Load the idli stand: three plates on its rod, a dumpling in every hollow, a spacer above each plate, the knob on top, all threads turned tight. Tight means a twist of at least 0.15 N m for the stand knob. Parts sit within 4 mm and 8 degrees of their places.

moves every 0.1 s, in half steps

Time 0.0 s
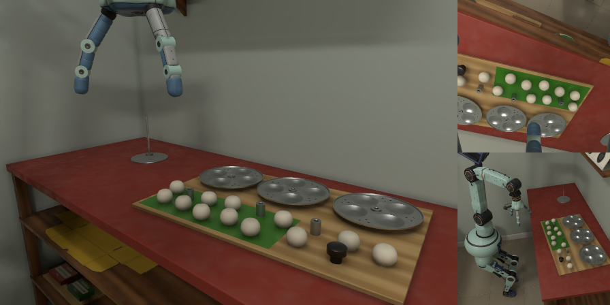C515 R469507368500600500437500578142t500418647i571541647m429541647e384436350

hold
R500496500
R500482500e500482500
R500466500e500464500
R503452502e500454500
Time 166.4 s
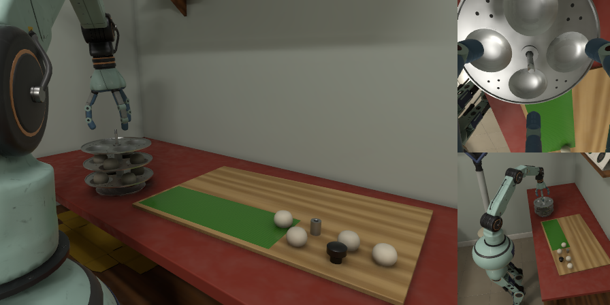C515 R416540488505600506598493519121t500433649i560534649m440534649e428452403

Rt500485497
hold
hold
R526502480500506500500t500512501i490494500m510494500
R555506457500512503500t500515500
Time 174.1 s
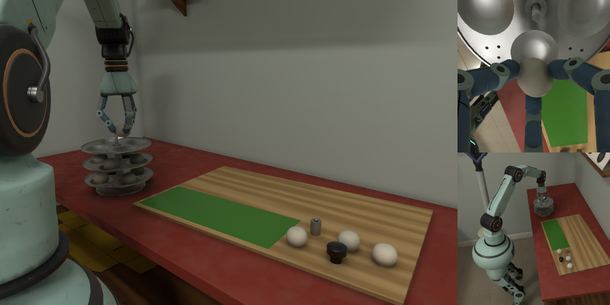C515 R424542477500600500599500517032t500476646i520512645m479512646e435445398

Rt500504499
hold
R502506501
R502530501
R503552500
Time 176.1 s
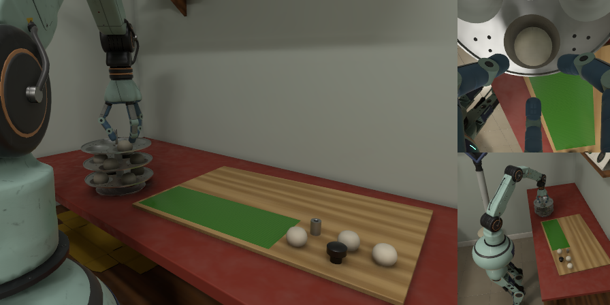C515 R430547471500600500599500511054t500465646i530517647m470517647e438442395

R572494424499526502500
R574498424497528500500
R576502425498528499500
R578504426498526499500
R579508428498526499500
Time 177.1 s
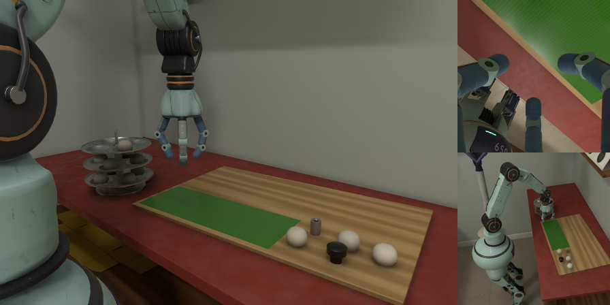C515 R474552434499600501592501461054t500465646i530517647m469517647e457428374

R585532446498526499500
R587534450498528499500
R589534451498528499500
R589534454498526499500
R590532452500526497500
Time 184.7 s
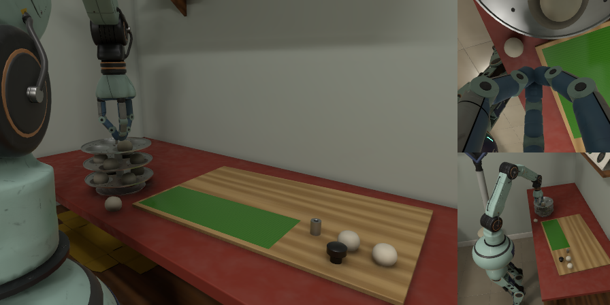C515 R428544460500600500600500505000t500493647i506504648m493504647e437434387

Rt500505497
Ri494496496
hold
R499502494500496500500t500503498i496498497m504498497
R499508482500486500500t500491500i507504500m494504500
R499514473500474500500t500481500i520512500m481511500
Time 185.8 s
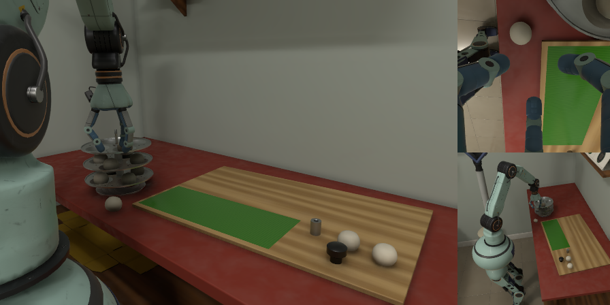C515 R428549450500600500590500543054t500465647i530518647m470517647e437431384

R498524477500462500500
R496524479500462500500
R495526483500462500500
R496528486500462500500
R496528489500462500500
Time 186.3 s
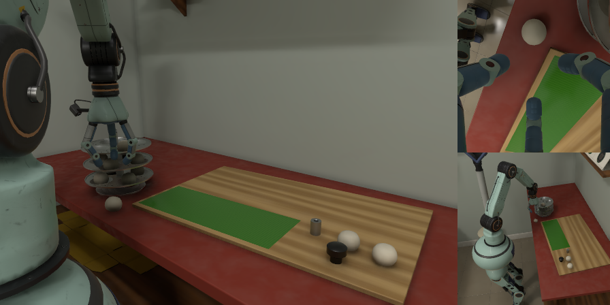C515 R427556445500600500569500573054t500465647i530518647m470518647e437432384

R495528493500460500500
R495530496500460500500
R494532501500462500500
R495530503500462500500
R493530505500462500500
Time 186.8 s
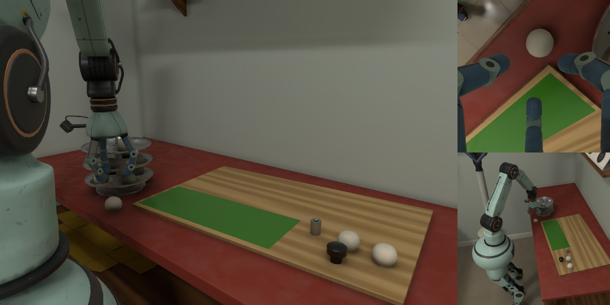C515 R426564445500600500537500593054t500465647i530518647m470518647e436436389

R493530505500466500500
R494530508500472500500
R497524507500480500500
R497512503500490500500
hold
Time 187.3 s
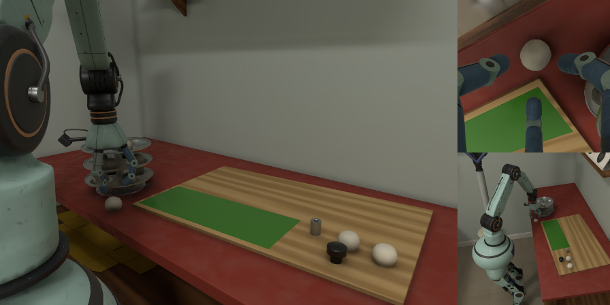C515 R424571446500600500515500599054t500465647i530518647m470518647e435440393

hold
R500500500
R499502504497498500500t500502500i498499500m502499500
R500506510490494500500
R501510514484492500500
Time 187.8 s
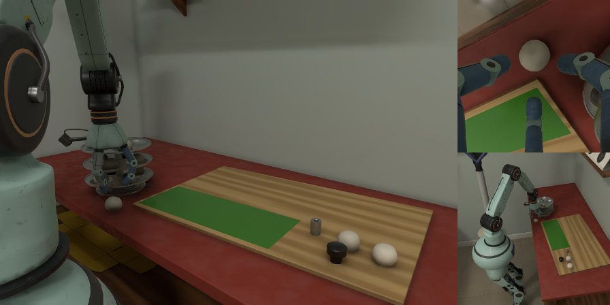C515 R424571447500600497513503599051t500467647i529517647m471517647e434442395

R501512511482490501500
R501516506483490499500
R500524500490496500500
R500530497
R501532496
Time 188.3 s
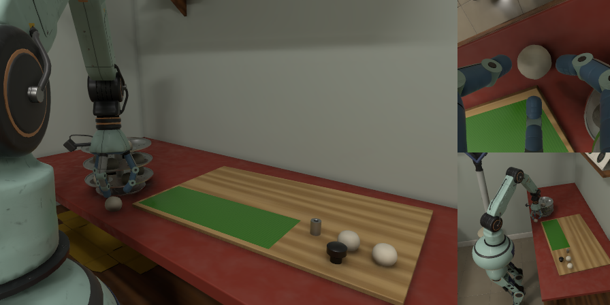C515 R424577448501599486507514599050t500467647i528517647m472517647e434449401

R501532496
R501530496
R501524496
R500512497
hold
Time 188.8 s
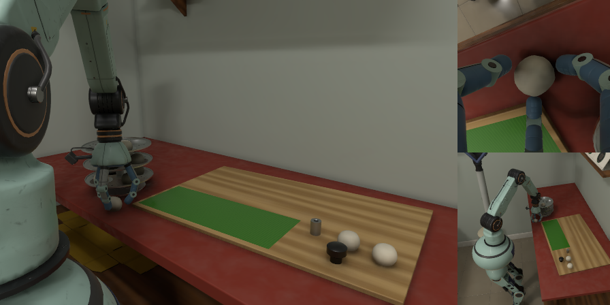C515 R424584447501599486508514599050t500467647i528517647m472517647e434453404

hold
Rt500506500i495497500m505497500
hold
Rt500506500i495497500m505497500
Rt500506500i495497500m505497500
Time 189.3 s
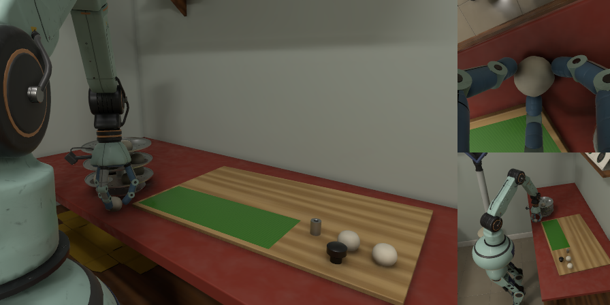C515 R424584447501599486508514599039t500473647i524514647m476514647e434453404

Rt500506500i495497500m505497500
Rt500502499i498499499m501499499
Rt500504498i494496497m506496497
Rt500508496i489493495m510494495
Rt500511496i486492494m514492494
hold
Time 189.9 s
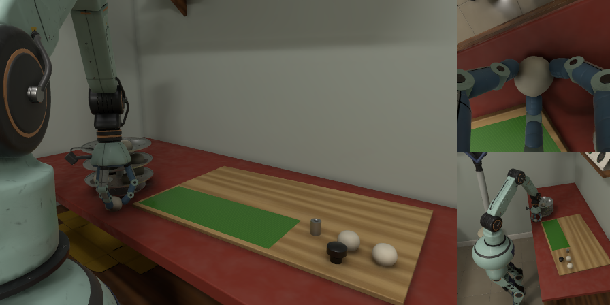C515 R424584447501599486508514599034t500476646i521513647m478513646e434453404

R500492500m512493495
R500478500
R500468500
R500464500
R500472500
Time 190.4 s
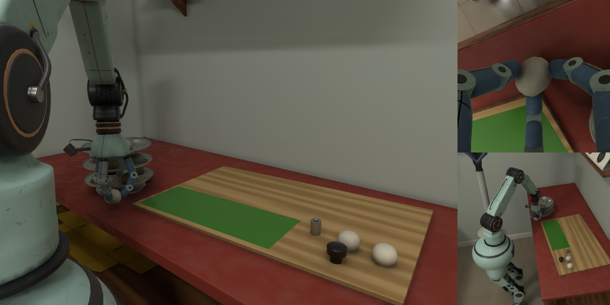C515 R424578447501599486508514599031t500477646i520512646m479513646e434449401

R499486502
hold
hold
hold
R518498499505508494500
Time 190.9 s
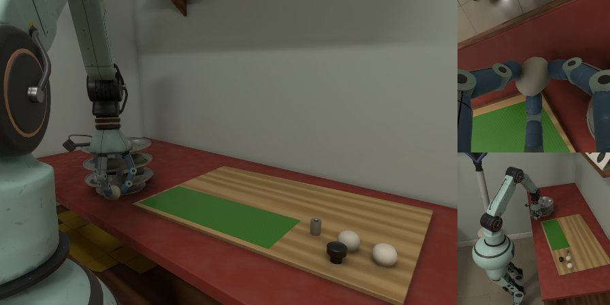C515 R424576447501599486508514599030t500478646i520512646m479512646e434448400

R536498501512518489500
R547496499514524486500
R551496500515526484500
R553496502518528484500
R553496502520528485500
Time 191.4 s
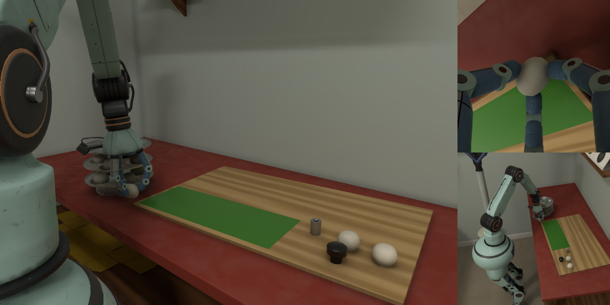C515 R437575448512599498530499595030t500478646i519512646m479512646e437444397

R554496500520528485500
R554498500521528486500
R556498501521528486500
R553496502523528488500
R553496502523528488500
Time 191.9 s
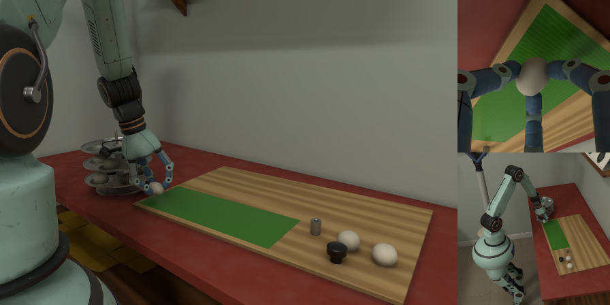C515 R452574449525596513552476582030t500478646i519512646m479512646e442441394

R554498500523528490500
R553498502525528492500t500508496i494494496m507494496
R553496502525526492500
R548496501523524490500
R541498500521520494500
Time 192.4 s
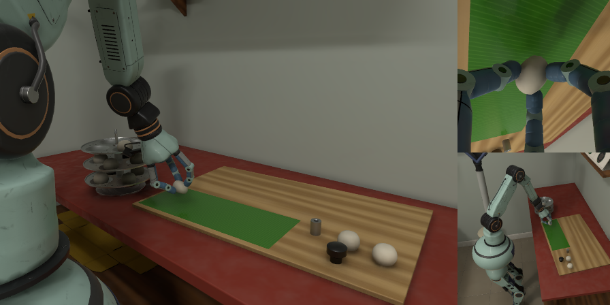C515 R467573450536589526568455559026t500478646i517511645m482511645e446440393

R526506500514512496500
R513514500507506498500i495494497m506494497
R504520501
R502524501501502498500
R500526500
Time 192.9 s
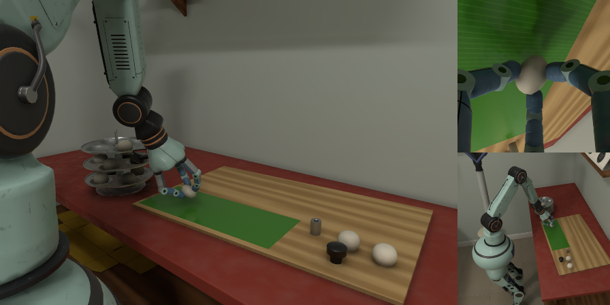C515 R471578450540587529570451551026t500478646i517511645m482511645e447444396

R500524500t500506498i496495498m504495498
R500514500t500502499i499498499m501498499
Rt500499500i501501500m499501500
Rt500497500i503502500m497502500
Rt500495500i504503500m496503500
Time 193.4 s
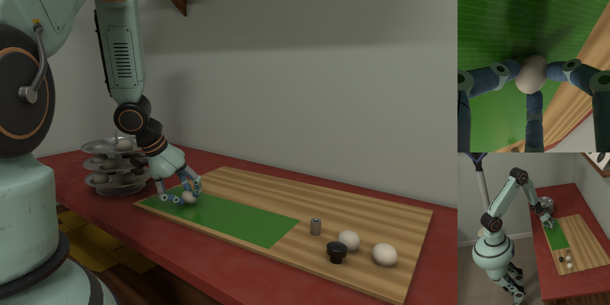C515 R471581450540587530570450551030t500476646i518512645m481512645e448446398

Rt500493500i508503501m493503501
hold
hold
Rt500494501i507504501m493504501
R500498500t500492501i508505501m491505501
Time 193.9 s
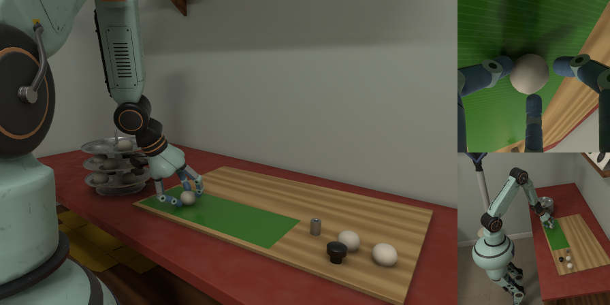C515 R471581450540587530570450551046t500468646i527515646m474515646e448446398

R500496500
R500496500t500494500
R498494499t500495500
R492482494
R485468490t500499500
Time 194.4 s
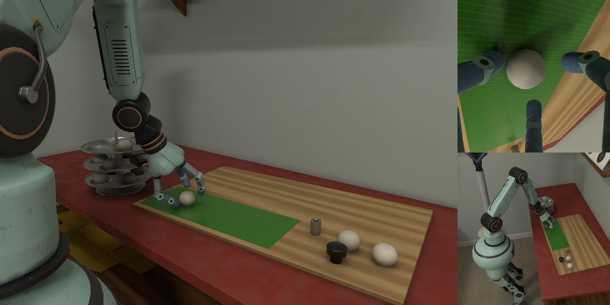C515 R470578449540587530570450551063t500460647i533519647m466520647e447444396

R483462489t500501500
R484464487499500502500t500505500i497498500m503498500
R491472492495500506500
R498480499490502512500t500502499i497498499m503498499
R505488504488502518500t500505499i492495498m508495498
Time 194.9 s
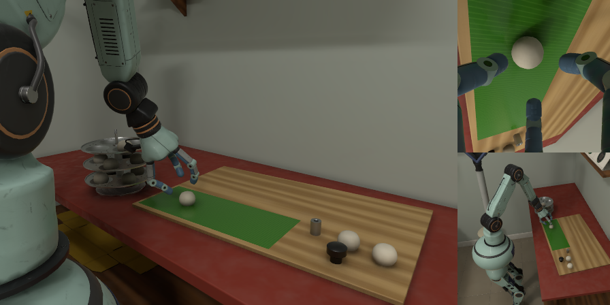C515 R467570447536590526573455552056t500464646i531518647m469518647e446437390

R508494506486502520500t500501500i500499500m501499500
R511496506488502518500
R508498506489500517500i503502501
R508498506488500518500
R511498506485502521500
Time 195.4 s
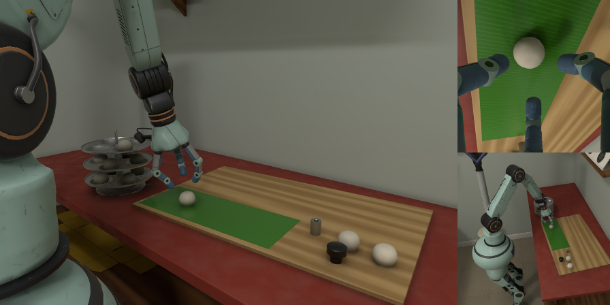C515 R469569448521597515579475555053t500465646i530517647m470517647e452437389

R511498506483502525500
R511500509484502526500
R512500510487502523500
R514500511489500517500
R509498508
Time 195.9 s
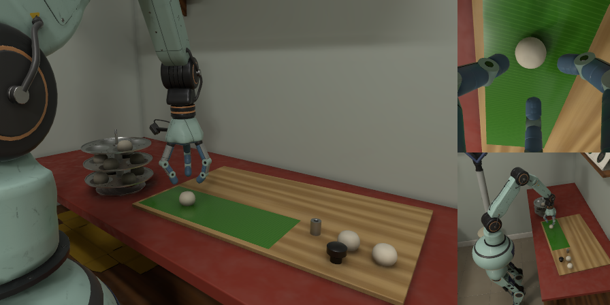C515 R472569450501600501583499556053t500465646i530517647m470517647e458442392

hold
hold
hold
R500500500500542500500
R500500500500584500500
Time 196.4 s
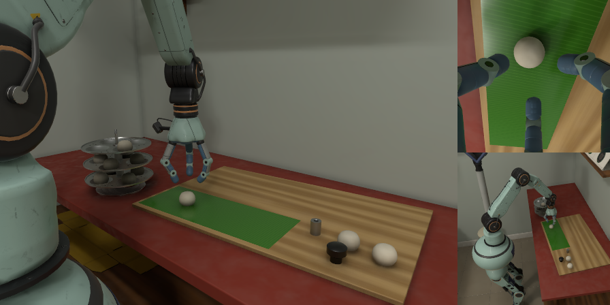C515 R472568451500600500589500546053t500465646i530517647m470517647e459443392

R500500500500600500500
R500502500500600500500
R500502500500600500500
R500500500500592500500
R500498500500556500500
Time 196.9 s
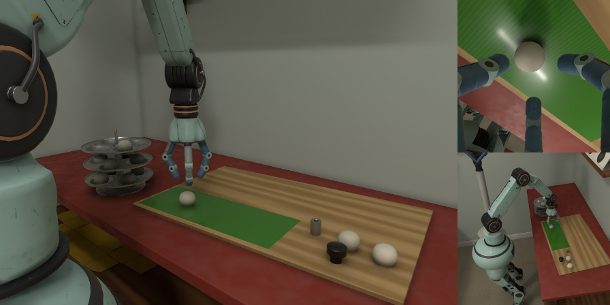C515 R472569451500600500590501456053t500465646i530517647m470517647e459443392

hold
hold
R500500500500500500500
hold
R500504500
R495520496
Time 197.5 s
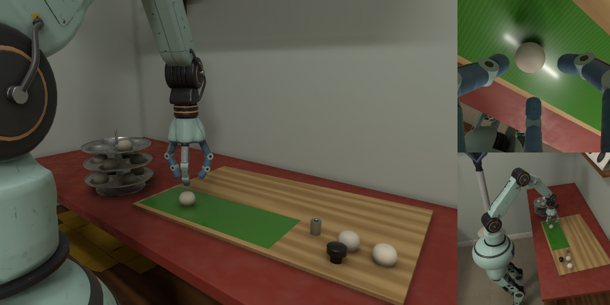C515 R472569451499600500586501449053t500465646i530517647m470517647e459443392

R491538495500498500500
R493546497
R496546499i499500500m501500500
R500536500t500504500i495497499m505497499
R500528500t500503500i498499500m502499500
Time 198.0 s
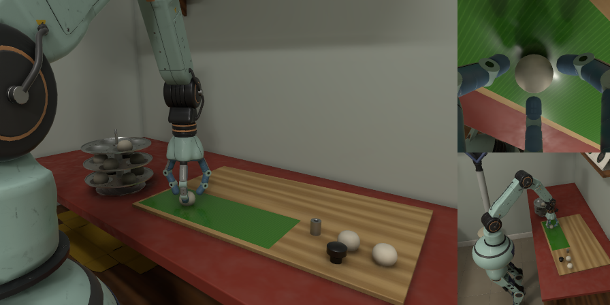C515 R471580450499600500586501449049t500467646i528516646m472516646e460449397

R500514500t500503499i496497499m504498499
Rt500501500i501500500m499500500
R500500500
Rt500503501i497498501m503498501
Rt500504500
Rt500505500i496498500
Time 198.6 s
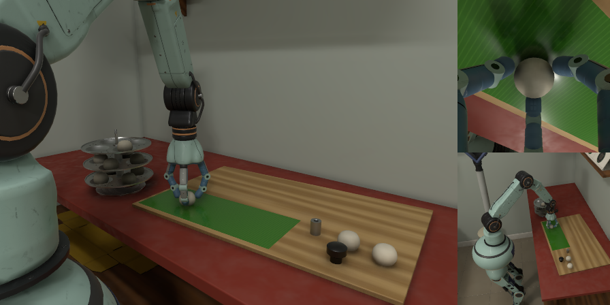C515 R471582450499600500586501449041t500471647i525514647m475514647e460450398

Rt500505500i495497500m505498500
Rt500505500i495497500m505497500
Rt500505500i498499500m503499500
Rt500502499i496498498m504498498
Rt500505498i492496496m508495496
Rt500508496i488493494m512493494
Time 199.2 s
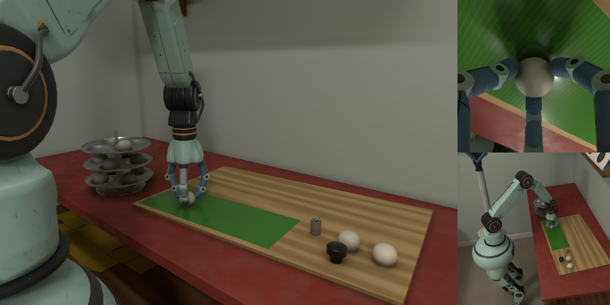C515 R471582450499600500586501449035t500475647i522513647m477513647e460450398

hold
R496486505500498500500
R491462511500496500500i490494496
R481442523500492500500
R469430539500486500500
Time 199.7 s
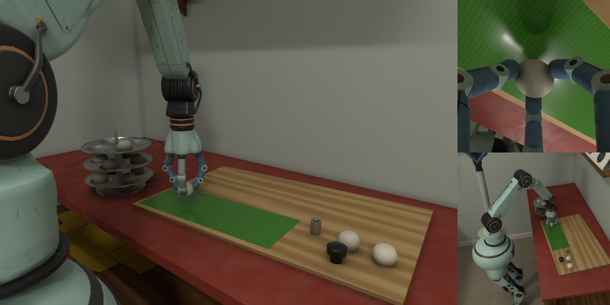C515 R469574453500600501588501452032t500476646i521512646m479512646e458446396

R461428551498482499500
R456428557500480500500
R455432559500480500500
R454434560500482500500
R450438562500482500500
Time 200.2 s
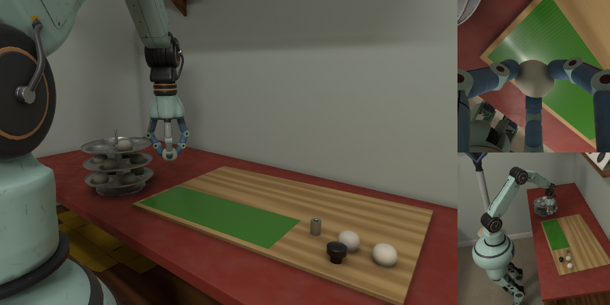C515 R457555467500600500595500468031t500476646i520512646m480512646e450444395

R446444564500480500500
R441454566500480500500
R438462571500480500500
R433476570499482502500t500508497i492493497m508495497
R432488568502482501500
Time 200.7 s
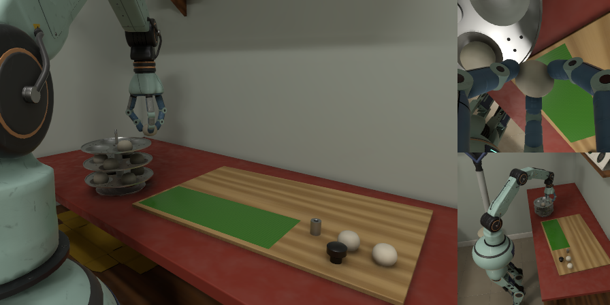C515 R439543485500600500599500486031t500476646i520512646m480512646e441452403

R434494562502482501500
R442498553500486500500
R461502535500492500500
R485500516
R497498503
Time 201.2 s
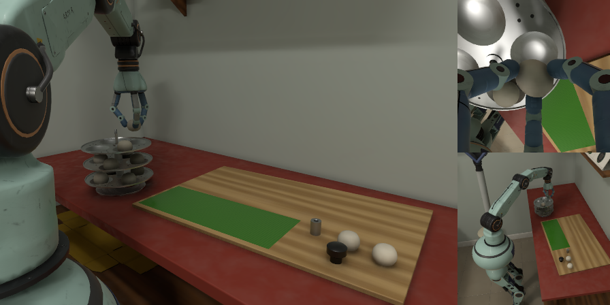C515 R427542497500600500600500497031t500476646i520511646m480512646e434466411

R501500498502500501500
hold
Ri492493496m507494497
R500514500
R500542500
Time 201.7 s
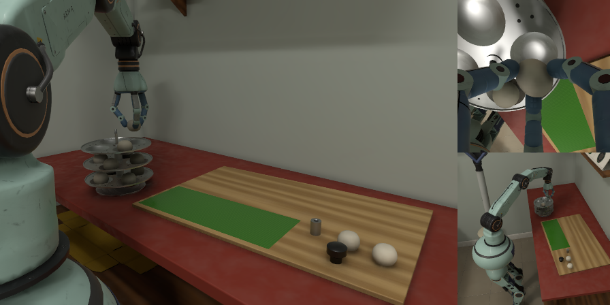C515 R427543497500600500600500497031t500476646i520511646m480511646e434465411

R499556502
R500548503
R500530500t500504498i496497498m504497498
R501512498t500499500i500501500m501500500
Rt500498500i502501500m498501500
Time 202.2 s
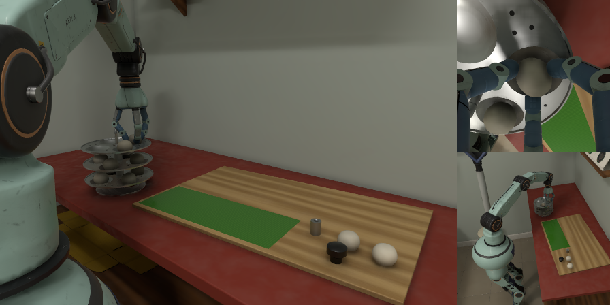C515 R427554497500600500600500497032t500475646i521511646m479511646e434469413

Rt500496500i503502500m497502500
Rt500494500i506504500m494504500
Rt500494500
Rt500497500
hold
